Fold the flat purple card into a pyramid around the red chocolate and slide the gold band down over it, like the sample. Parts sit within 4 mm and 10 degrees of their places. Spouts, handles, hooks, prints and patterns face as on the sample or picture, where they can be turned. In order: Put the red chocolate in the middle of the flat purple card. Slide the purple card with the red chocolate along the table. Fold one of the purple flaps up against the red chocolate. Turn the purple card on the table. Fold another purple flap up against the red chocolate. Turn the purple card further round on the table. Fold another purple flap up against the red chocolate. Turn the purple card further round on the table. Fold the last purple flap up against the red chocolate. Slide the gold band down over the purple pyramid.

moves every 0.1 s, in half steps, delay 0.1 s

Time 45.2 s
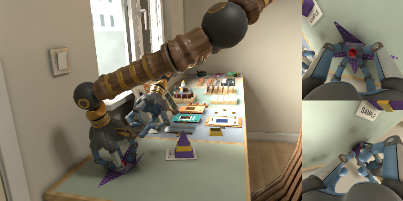C514 R485592481466572439465430437015t500500679i534500632m500534632r466500632e583514593 L467603448521592532525527407041t500530679i531500679m500469679r470500679e546495407

R506500505503502499500 L504488502496490505500
R511502510 L505480504485494508500t500505502m500501500
R515502514504502497500 L507474508479498512500t500506500i505500500m500495500r494500500
R518504518504502497500 L509476509475500515500t500507498i511500500m500489500r489500500
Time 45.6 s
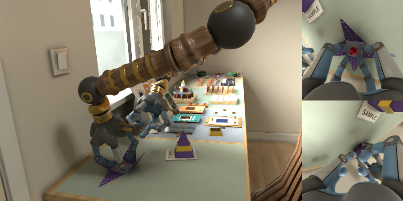C514 R486592483466573441464432437015t500500679i534500632m500534632r466500632e584515594 L466600448515595526530521407047t500536682i531500679m500469679r470500679e549495402

R518506522505502498500 L509482509473500516500t500510498i516500500m500484500r484500500
R519508520506502496500 L506490510473500516500t500513498i518500500m500482500r482500500
R517508519506504496500 L505498509476500513500t500515499i518500500m500482500r482500500e488486501
R517508519e500498509 L504508506482500509500t500515500i516500500m500484500r483500500e488492507
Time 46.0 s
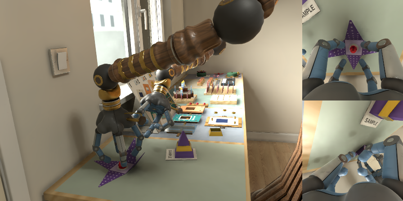C514 R490594487467576444461435435015t500500679i534500632m500534632r466500632e587516596 L467598449504600507528506404079t500550679i549500679m500451679r452500679e551492397

R516506517504502497500e500496509 L503514504490502506500m500489500r489500500
R512504517504502497500 L504520502
R511504510504500497500 L504524500
R508502506503500499500 L504524500
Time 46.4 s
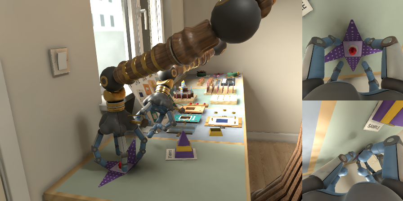C514 R492596490467578447459438434015t500500679i534500632m500534632r466500632e588517599 L467602450500600501527500404104t500562679i561500679m500438679r438500679e550492397

L502520501
L502514501
L501506503500512500500
L504506502500532500500i501499500
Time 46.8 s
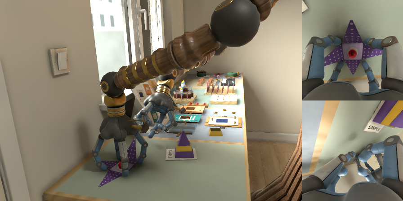C514 R493596491467579448458438433015t500500679i534500632m500534632r466500632e589517599 L467605449500600501526501404105t500562679i562500679m499438679r438501679e550494399

L504506502500556500500i501500500e486488507
L502506501500580500500t500500499
L502506501500594500500m502499500r499498500
L504506500500598500500r499498501e484482506
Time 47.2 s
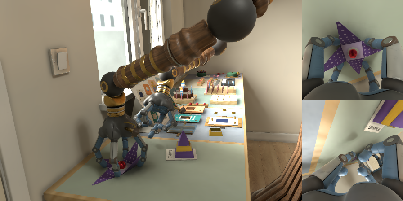C514 R493596491468579448458438433015t500500679i534500632m500534632r466500632e589517599 L467605450500600501480501402104t500562679i562498679m499438679r438502678e548491399

L506504501500598500500i501503500r498497501
L504504500499598502500
L504504500500598500500i501503501m501500500e485484508
L504506500500598500500t500500501
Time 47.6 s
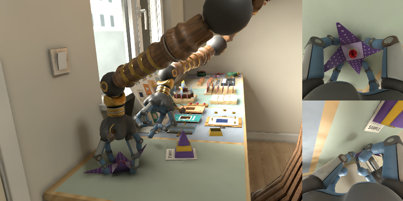C514 R493596491468579448458438433015t500500679i534500632m500534632r466500632e589517599 L467605449500600501415501448105t500562678i562499678m500438679r437501679e545486399

L504504502500586500500i500503501r499497501
L505506503500568500500m499500500e488490512
L504506502500544500500
L504506500500520500500
